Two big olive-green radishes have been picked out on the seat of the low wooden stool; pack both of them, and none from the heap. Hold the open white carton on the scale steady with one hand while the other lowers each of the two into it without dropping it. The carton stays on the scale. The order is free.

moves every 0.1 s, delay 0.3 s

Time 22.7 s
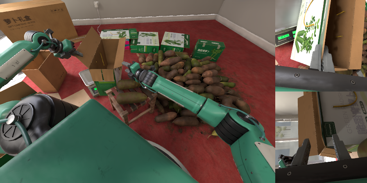C550 R477606388433518572526597500046e582591285 L412595400538572558587451503002e356576285

R493504509501501501500
R494503506
R497503504
R498502502
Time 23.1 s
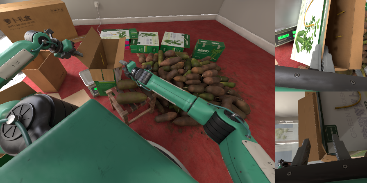C550 R472607394434516573524597500046e573592287 L412595400538572558587452503002e356576285

hold
hold
R500502501500500501460
R500502501500500501460
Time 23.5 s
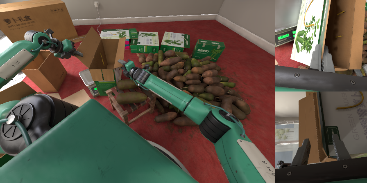C550 R471607395434515574523597501046e570593287 L412595400538572558587452503002e356576285

R500502501499500500460
R500502500499500499477
R500502500500500500500
hold
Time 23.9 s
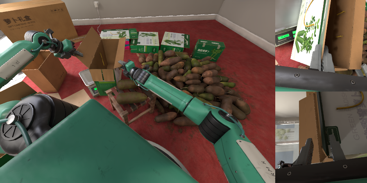C550 R471608395434514574522598501023e570593287 L412595400538572558587452503002e356576285

hold
hold
hold
hold
